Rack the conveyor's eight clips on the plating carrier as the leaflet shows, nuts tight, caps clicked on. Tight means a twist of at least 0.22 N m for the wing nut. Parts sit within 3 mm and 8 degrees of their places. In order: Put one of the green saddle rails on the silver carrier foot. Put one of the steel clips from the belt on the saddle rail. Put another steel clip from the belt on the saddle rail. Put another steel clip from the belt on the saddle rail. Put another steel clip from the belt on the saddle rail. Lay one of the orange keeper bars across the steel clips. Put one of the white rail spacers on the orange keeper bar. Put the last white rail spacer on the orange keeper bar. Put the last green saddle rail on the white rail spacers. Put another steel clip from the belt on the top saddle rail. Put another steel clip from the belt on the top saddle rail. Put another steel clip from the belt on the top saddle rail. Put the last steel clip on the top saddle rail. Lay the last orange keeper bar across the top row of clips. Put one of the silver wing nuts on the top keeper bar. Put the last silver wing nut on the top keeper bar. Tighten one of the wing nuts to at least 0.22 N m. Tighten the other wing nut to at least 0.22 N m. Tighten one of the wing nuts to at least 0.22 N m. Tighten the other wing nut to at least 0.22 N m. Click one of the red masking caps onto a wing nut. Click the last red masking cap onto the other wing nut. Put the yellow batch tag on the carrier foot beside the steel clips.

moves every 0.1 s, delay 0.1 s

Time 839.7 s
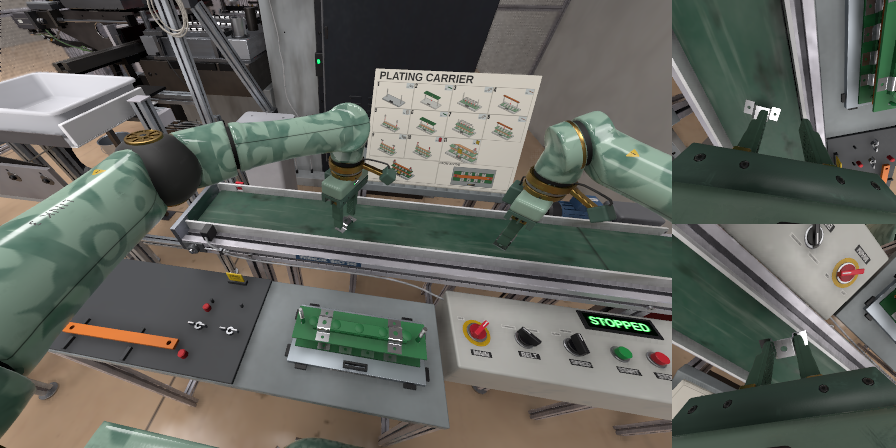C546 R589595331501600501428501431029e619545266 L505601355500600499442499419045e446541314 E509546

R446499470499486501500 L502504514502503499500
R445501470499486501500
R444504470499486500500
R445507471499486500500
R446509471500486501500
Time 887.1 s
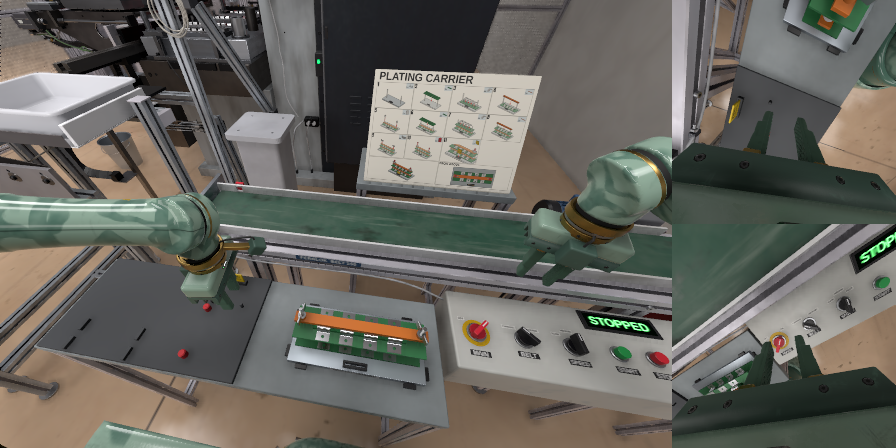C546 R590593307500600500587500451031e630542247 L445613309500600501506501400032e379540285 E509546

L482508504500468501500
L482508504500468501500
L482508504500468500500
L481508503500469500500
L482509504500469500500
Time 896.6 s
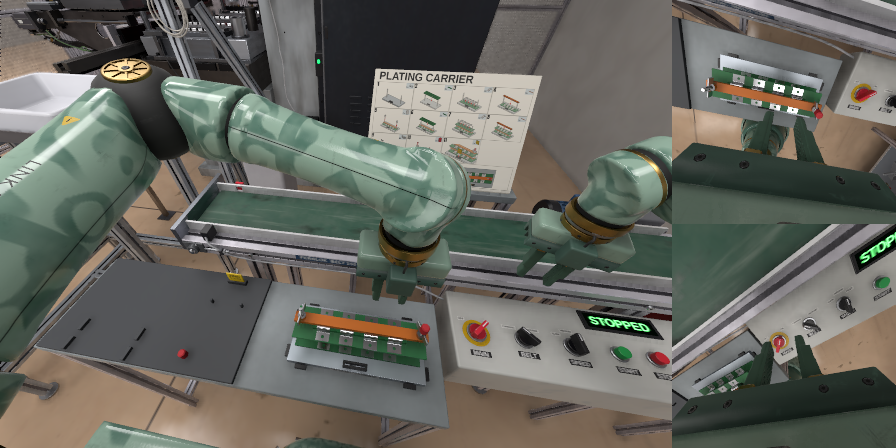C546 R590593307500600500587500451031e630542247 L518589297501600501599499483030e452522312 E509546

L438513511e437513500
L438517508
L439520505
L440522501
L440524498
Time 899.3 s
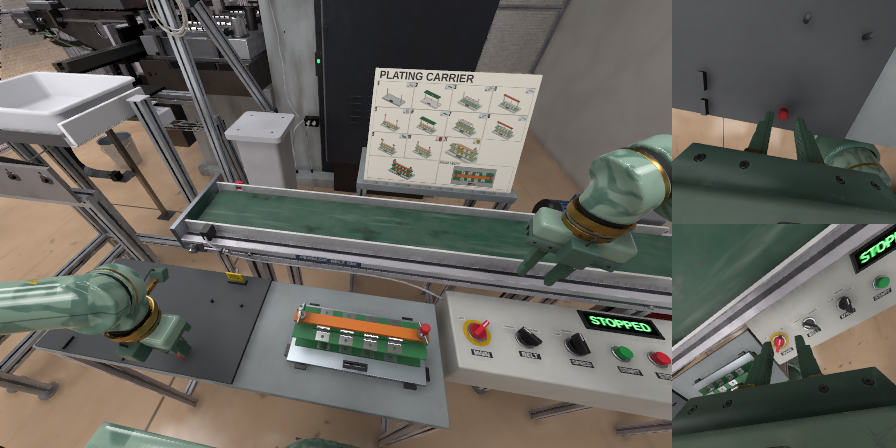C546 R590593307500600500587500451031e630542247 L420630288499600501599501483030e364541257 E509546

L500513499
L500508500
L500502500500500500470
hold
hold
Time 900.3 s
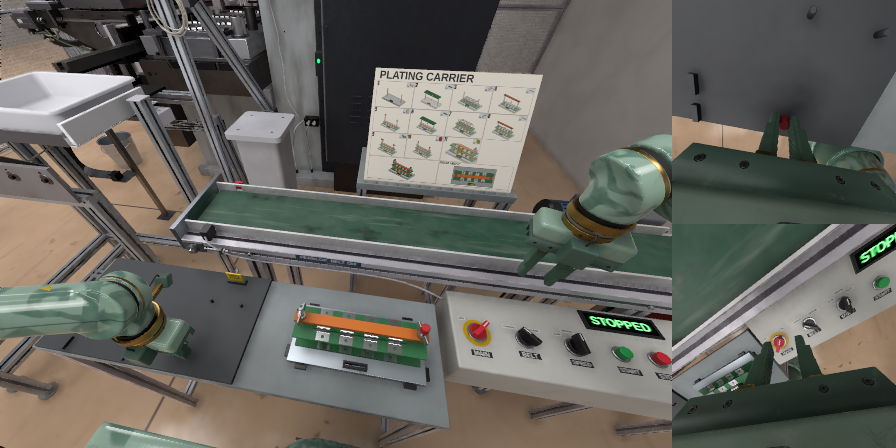C546 R590593307500600500587500451031e630542247 L420633289499600501599501483014e365542258 E509546

L516472510
L528471517
L538472523e517498544
L545475524
L548477523
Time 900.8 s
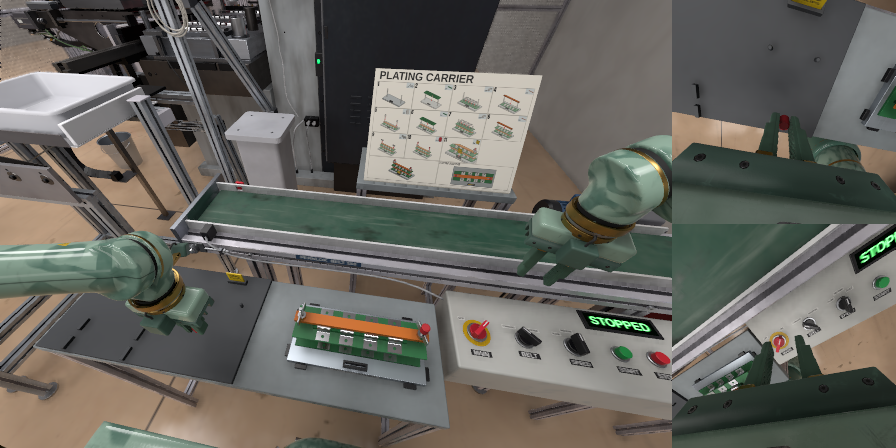C546 R590593307500600500587500451031e630542247 L434618297499600501599501483014e369541268 E509546

L551479518
L553480514
L555482510
L556484505
L555487500
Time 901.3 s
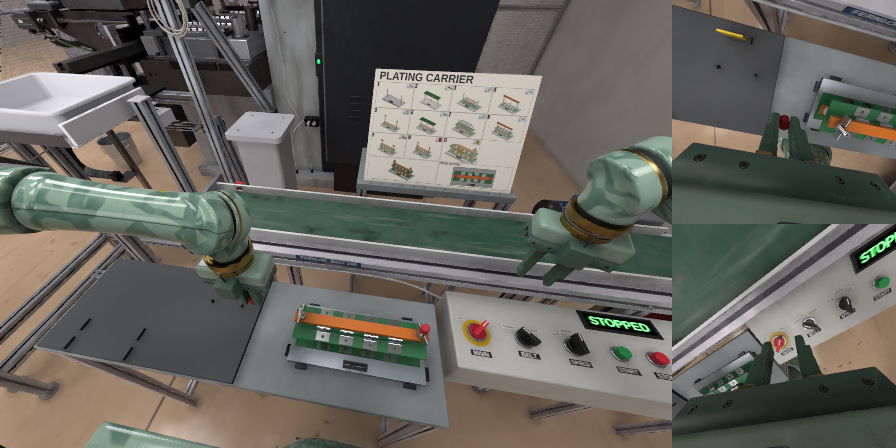C546 R590593307500600500587500451031e630542247 L462608305499600501599501483014e390538296 E509546

L551490498
L539495497
L526498497
L512499498
hold
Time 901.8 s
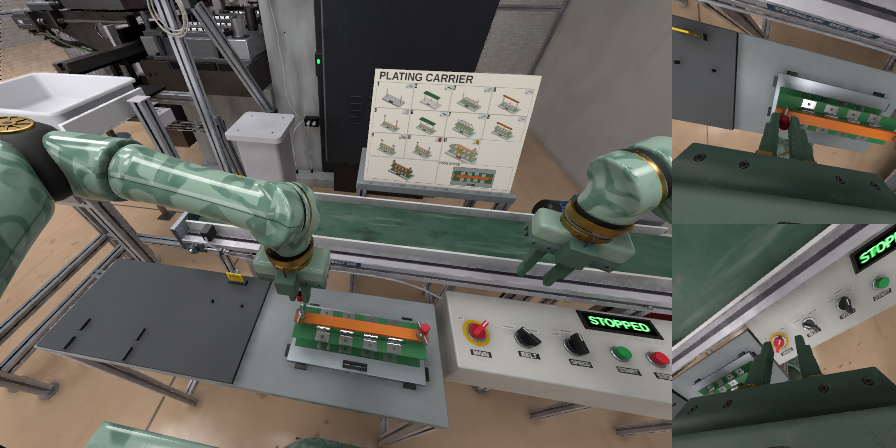C546 R590593307500600500587500451031e630542247 L484604304500600501599500483014e412534309 E509546

L500500500
hold
hold
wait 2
L498502492
L497505486
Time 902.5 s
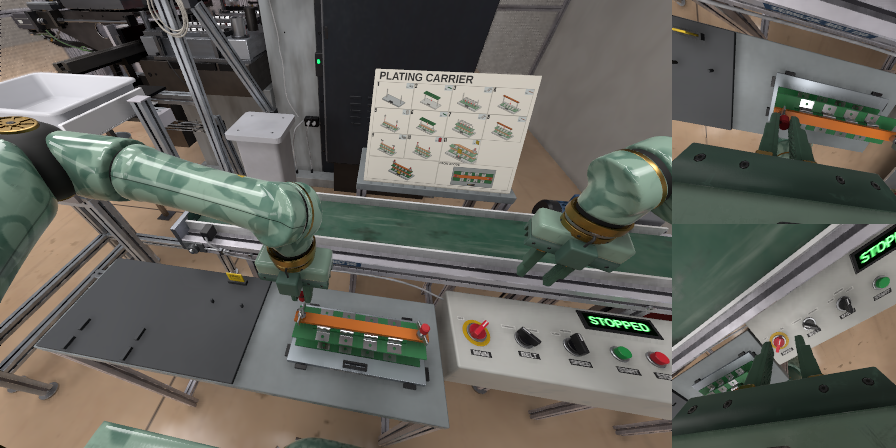C546 R590593307500600500587500451031e630542247 L484604304500600501599500483014e413535310 E509546

L497508488
L499510495
L500510499
L500510500
L500508500
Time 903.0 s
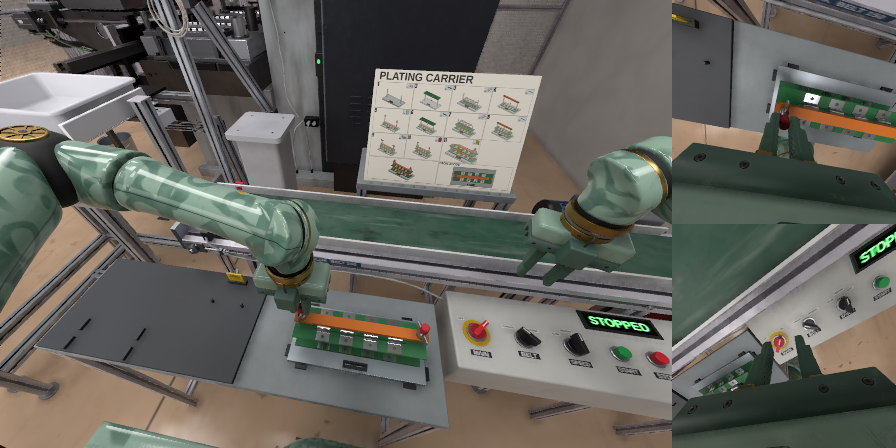C546 R590593307500600500587500451031e630542247 L483609300500600501599500483014e413537310 E509546

L500507500
L500507500
hold
L500505500
L500502500
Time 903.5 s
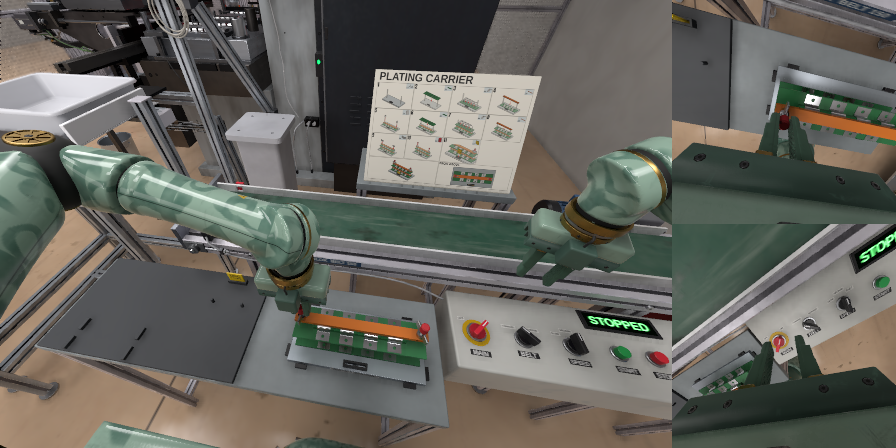C546 R590593307500600500587500451031e630542248 L483610301500600501599500483014e413538310 E509546

L500500500
L500498500
L500497500
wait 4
L500499500
L500500500
hold
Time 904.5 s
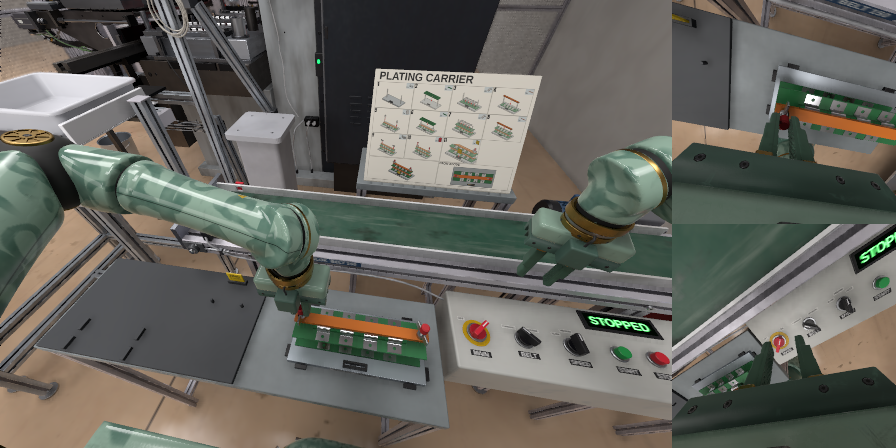C546 R590593307500600500587500451031e630542247 L483610300500600501599500483014e413538310 E509546

L500500500500500500516
hold
hold
hold
L500498499500500500526
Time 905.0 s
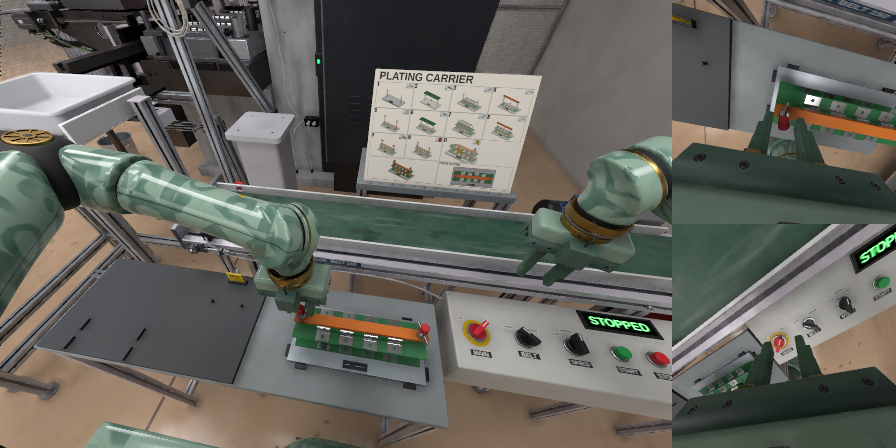C546 R590593307500600500587500451031e630542247 L483610301500600501599500483030e413538310 E509546

L499489499
L498480501
L491479505
L482484511
L470494520
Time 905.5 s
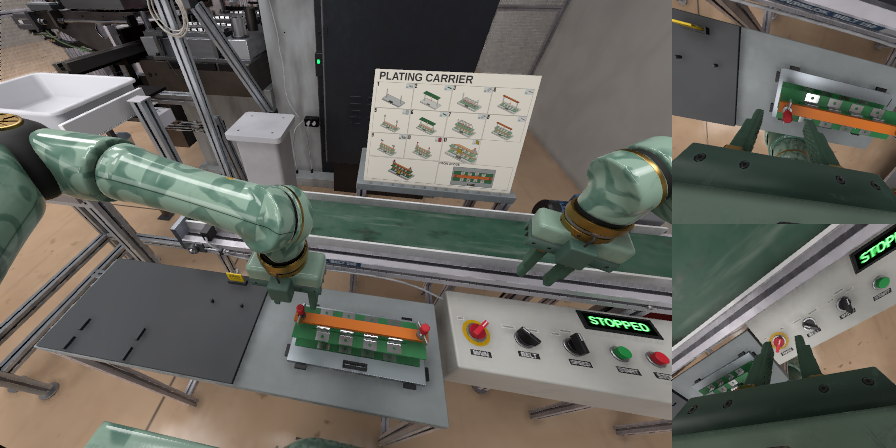C546 R590593307500600500587500451031e630542247 L480602302500600501599500483056e411533309 E509546

L459503528
L453511531500499501500
L453515531
L454520531
L455523531501499500500
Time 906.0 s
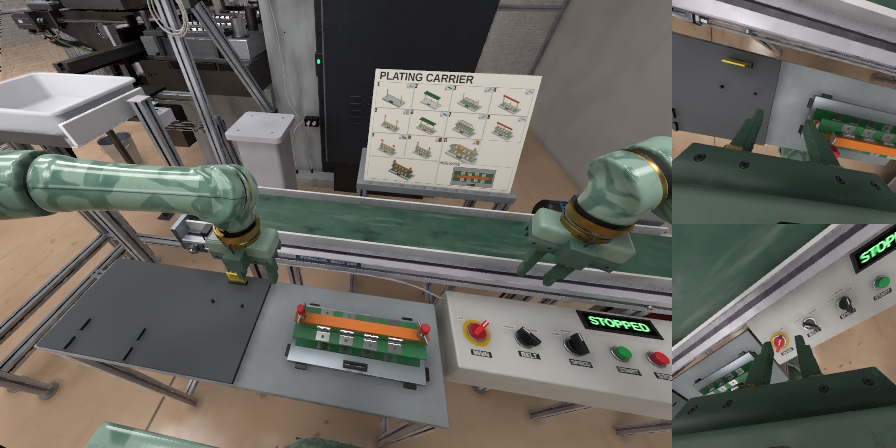C546 R590593307500600500587500451031e630542247 L458607318500600501599500484056e392536298 E509546

L457526529
L460526526
L470522520500499501500
L481515513
L492507506
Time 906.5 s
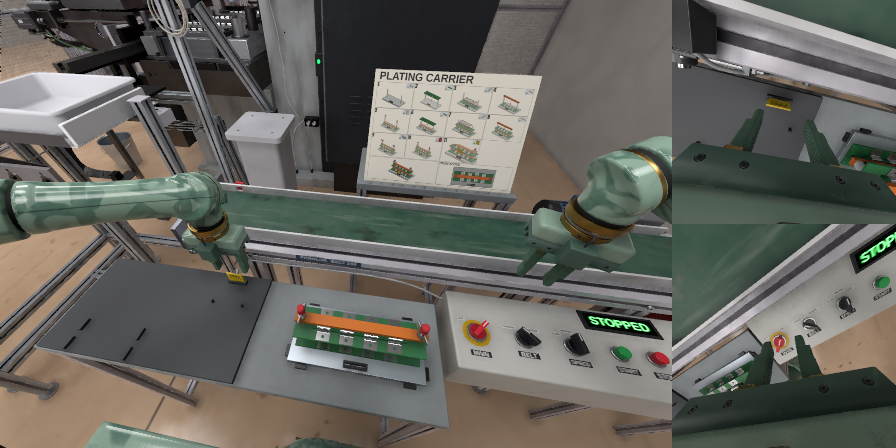C546 R590593307500600500587500451031e630542247 L438619331499600500599501485056e383542289 E509546

L498502502
L500500500
hold
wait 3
L500508499500501500500
L500516499
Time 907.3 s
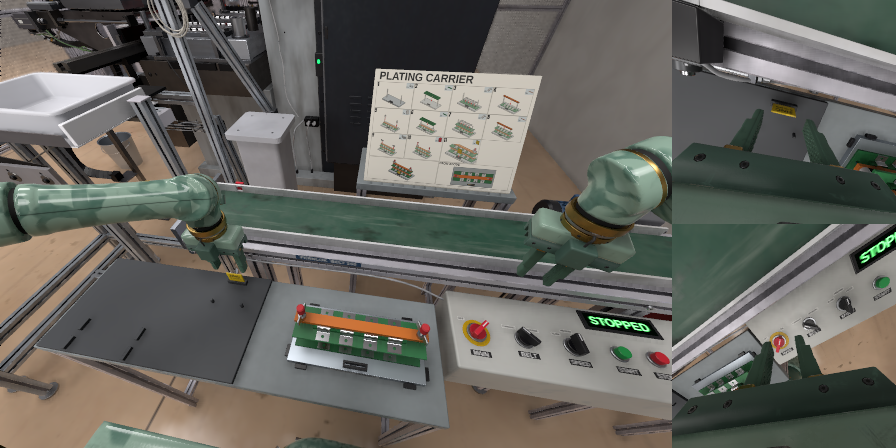C546 R590593307500600500587500451031e630542247 L436621332499600501599501485056e383543289 E509546

L500518499500501500500
L499517499
L500516499
L500514499
L500508500
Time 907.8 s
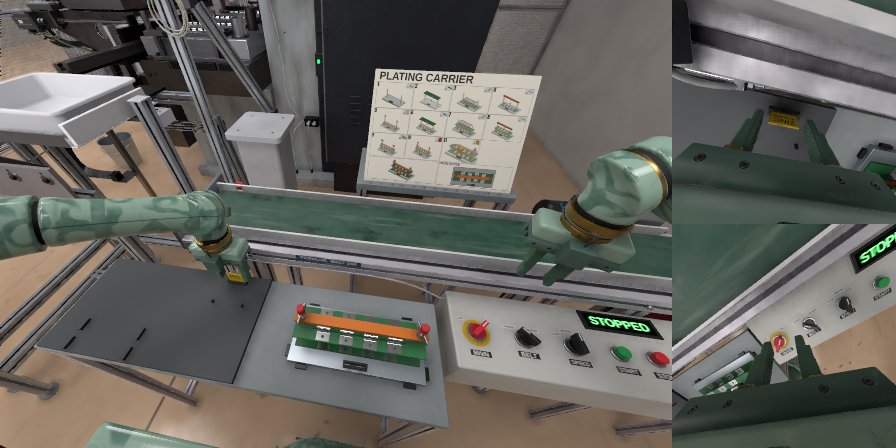C546 R590593307500600500587500451031e630542247 L436630332499600500599501484056e384547290 E509546

L500502500501500500460
L500500499501500500460
L500500499500500500460
L500499500500500500490
L500499500500500500490
L500500500500500499490e498508496
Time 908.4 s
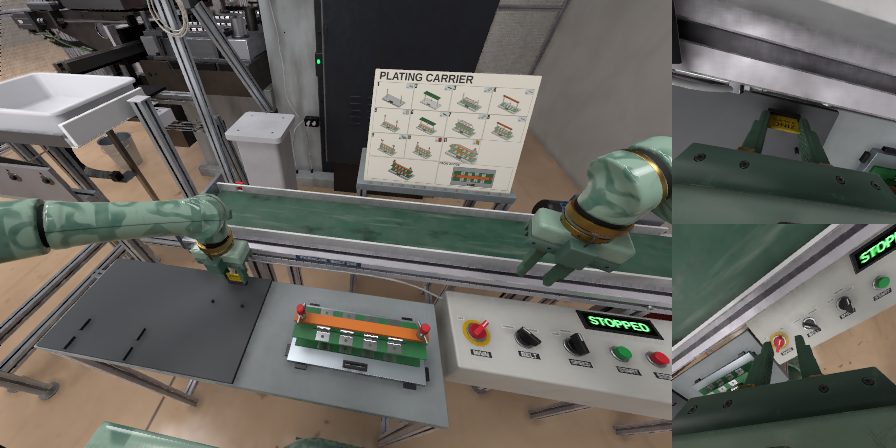C546 R590593307500600500587500451031e630542247 L436632332499600501599501484039e385548290 E509546

Le497514493
L500499499500500500500e497516492
Le498517492
L500500500e499519492
Le500519492
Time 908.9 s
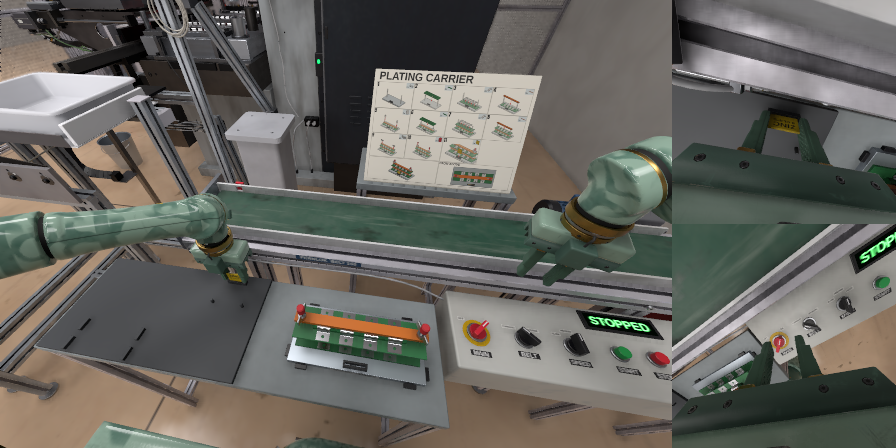C546 R590593307500600500587500451031e630542247 L436632332499600501599501484039e384555287 E509546

L500498500e501516493
L500490500e499506495
L501480499
L507469495
L515462489
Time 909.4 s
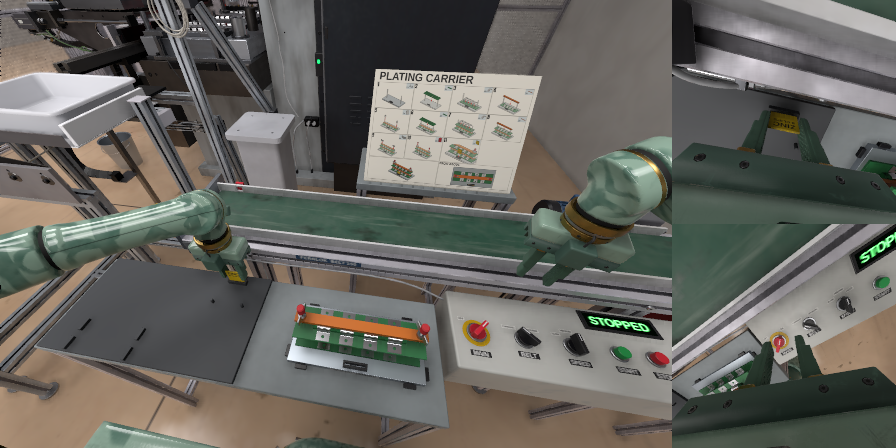C546 R590593307500600500587500451031e630542247 L437628332499600501599501484039e383560284 E509546

L525459483
L534461477
L540465473
L543470470
L545474469
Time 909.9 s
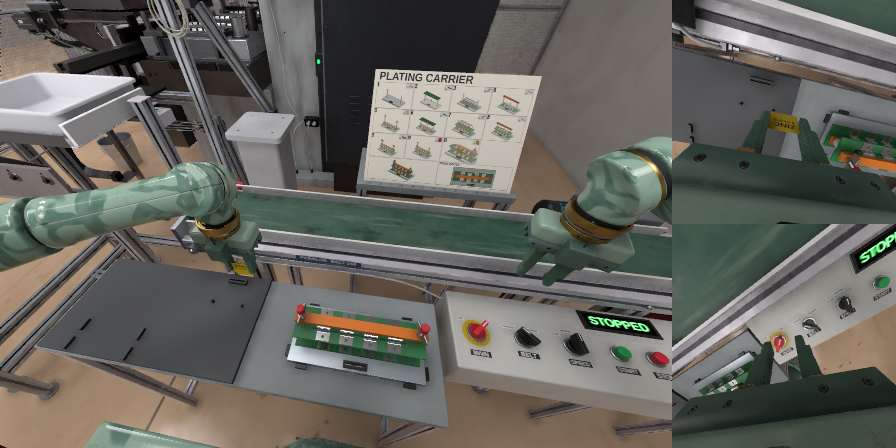C546 R590593307500600500587500451031e630542248 L451607322499600502599501484039e386553290 E509546

L547477468
L548482467
L548486467
L549492466e550494526
L549498466e554499522
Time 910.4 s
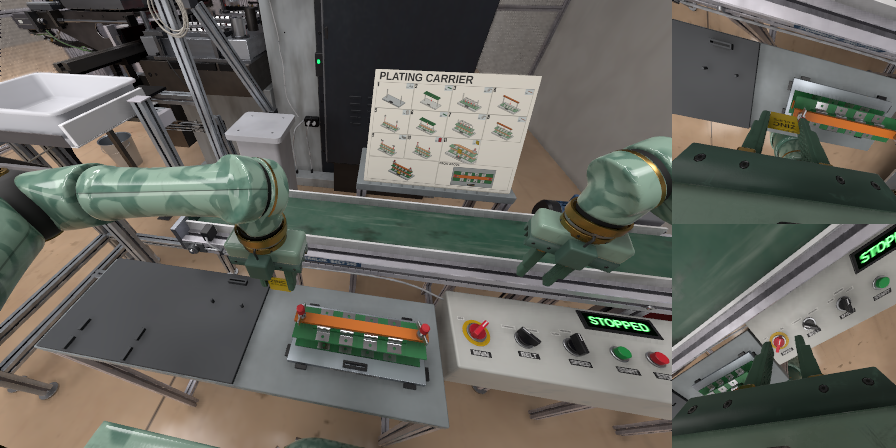C546 R590593307500600500587500451031e630542247 L476596305499600501599501484039e404546305 E509546

L549507466e557504517
L547515468e556510511
L542528471e551524503
L536538476500501499500e541543494
L526545482e526551487
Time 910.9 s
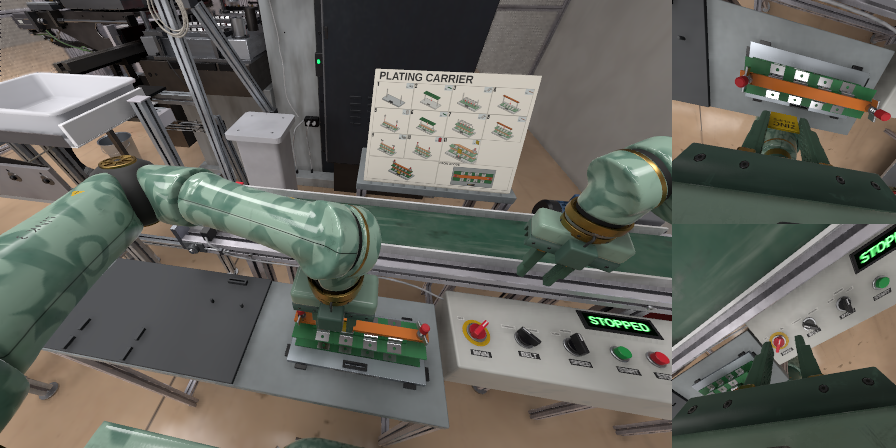C546 R590593307500600500587500451031e630542248 L502602288499600501599501484039e434550313 E509546

L516547488e513547483
L508539494
L502527497
L499514499
L499505500
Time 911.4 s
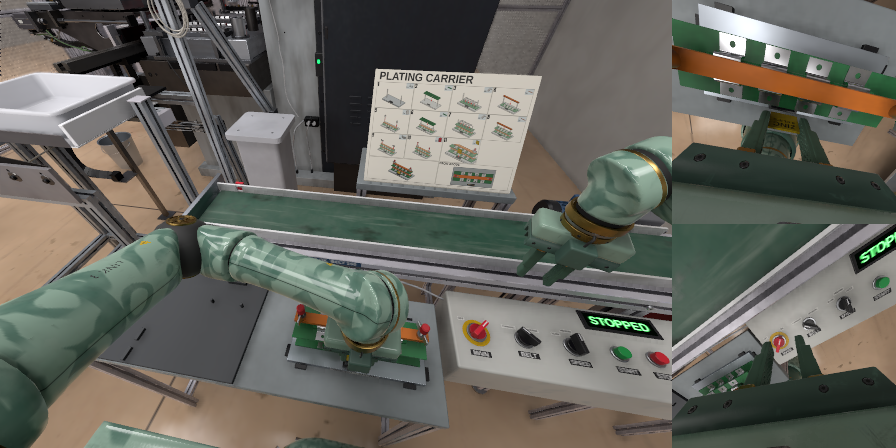C546 R590593307500600500587500451031e630542247 L510623283500600501599501484039e442570306 E509546

hold
hold
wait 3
L500502499501500504500
L500504499501500508500
L501504499501500509500
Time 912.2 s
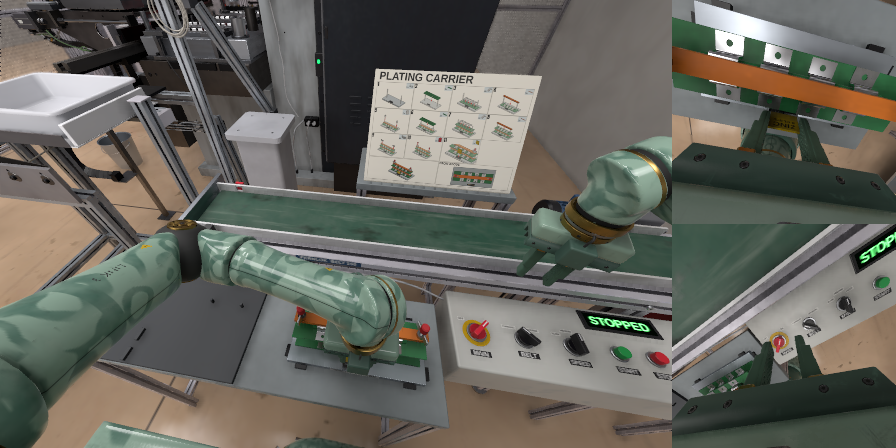C546 R590593307500600500587500451031e630542247 L510625283498600502599503484039e443571306 E509546

L500504499501500508500
L500503499
L500503500
L500503501
L500503501
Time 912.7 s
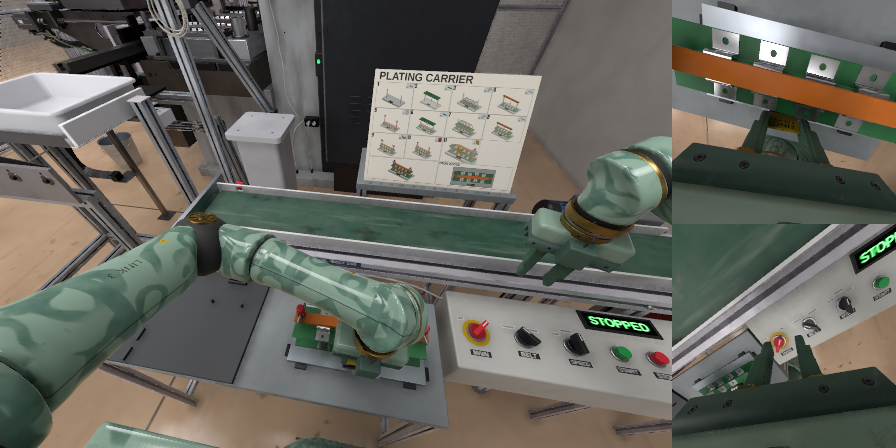C546 R590593307500600500587500451031e630542247 L510627283487599503598513484039e449568306 E509546

L501502500
L502501499
L501501499500500496500
L499501499499500493500e483513495
L499501499499500491500
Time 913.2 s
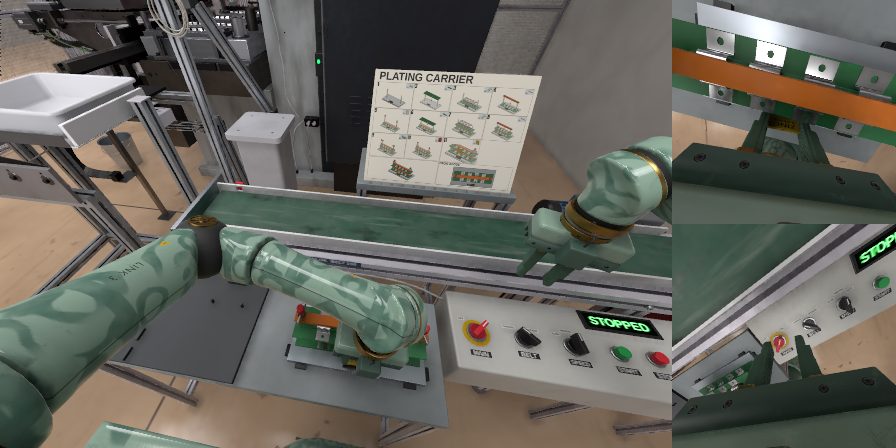C546 R590593307500600500587500451031e630542247 L510628283489599503598512484039e448570306 E509546

L499502499499500492500
L499505500499500495500
L499508500
L499506500
hold
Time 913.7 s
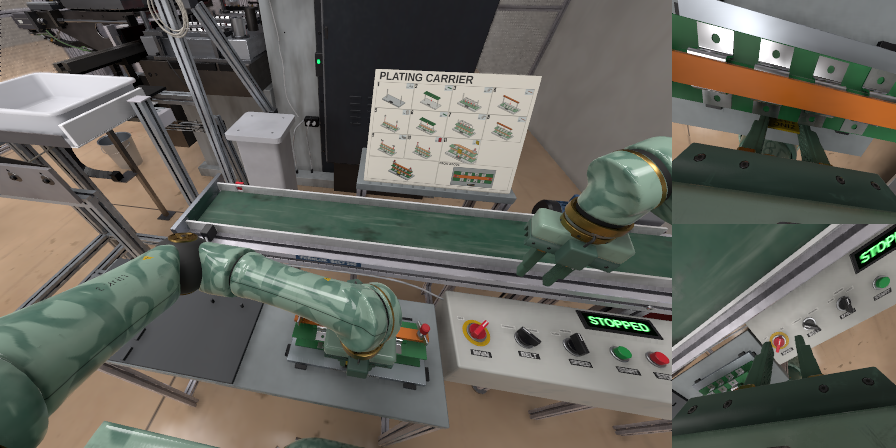C546 R590593307500600500587500451031e630542247 L509631283500600501599500483039e440576303 E509546

hold
hold
hold
L500500499500500500514
hold
hold
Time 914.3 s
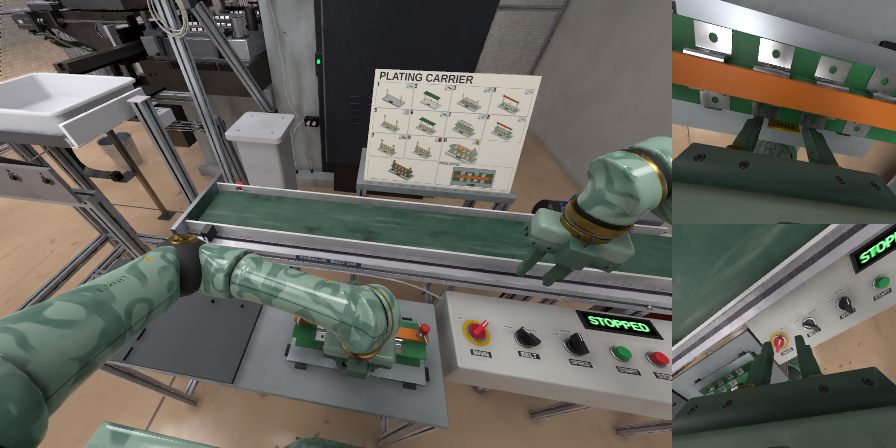C546 R590593307500600500587500451031e630542247 L509631283500600501599500483053e440576303 E509546

hold
L500493500
L500481500
L498468501
L496458502e502469515
L487454506e492465515
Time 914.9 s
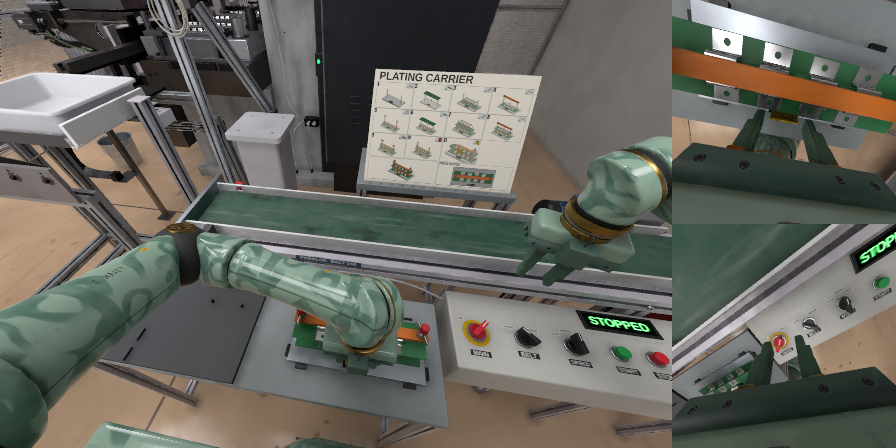C546 R590593307500600500587500451031e630542247 L509624283500600501599500483053e441571306 E509546

L474455512e477463513
L462460518e460466508
L452468522e447473500
L446475525e439479491
L444479526e437484483
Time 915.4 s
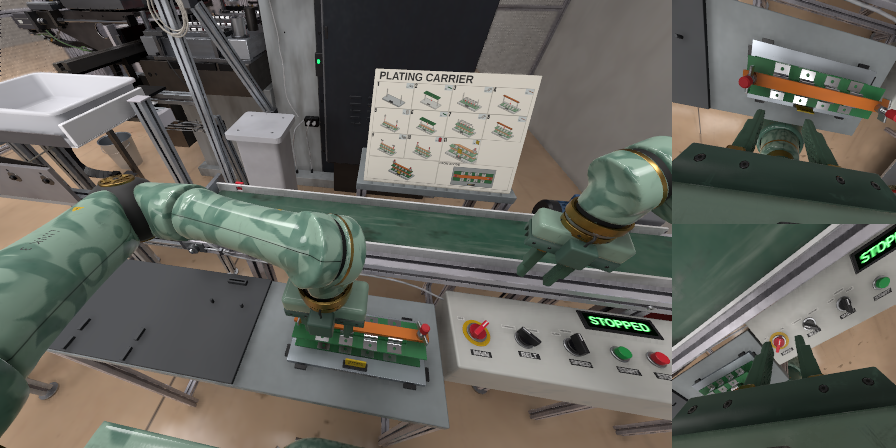C546 R590593307500600500587500451031e630542247 L494602290501600501599500484053e425553311 E509546

L444482526e439487476
L445485525e444488472
L453489521e455491473
L465492516e470493479
L479494510e483496487
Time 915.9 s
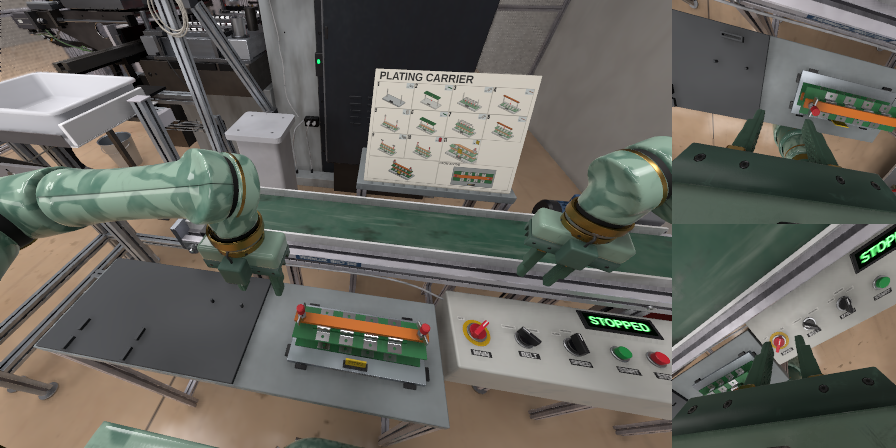C546 R590593307500600500587500451031e631542247 L466592304501600501599499484053e394547298 E509546

L491497504
hold
hold
hold
hold
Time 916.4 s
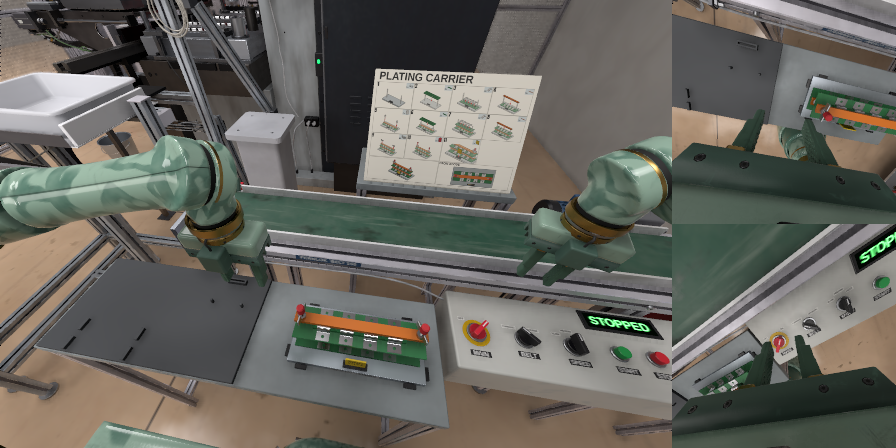C546 R590593307500600500587500451031e630542247 L460591306500600501599500484053e389546295 E509546

hold
hold
hold
hold
hold
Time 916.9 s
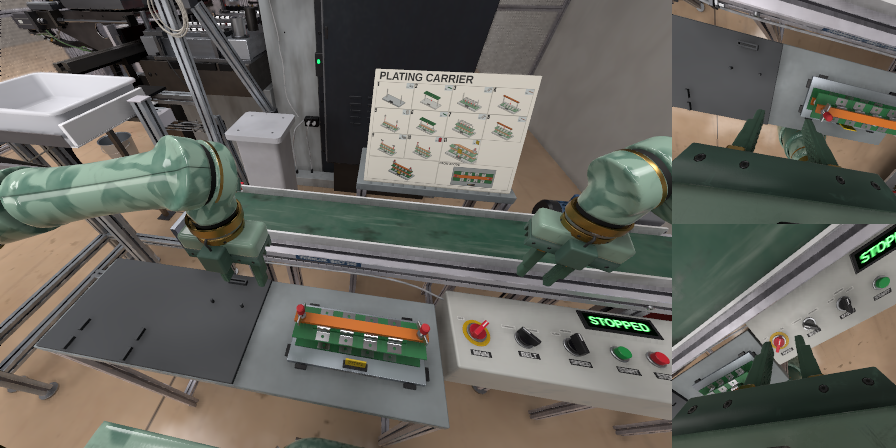C546 R590593307500600500587500451031e630542247 L460591306500600501599500484053e389546295 E509546

done
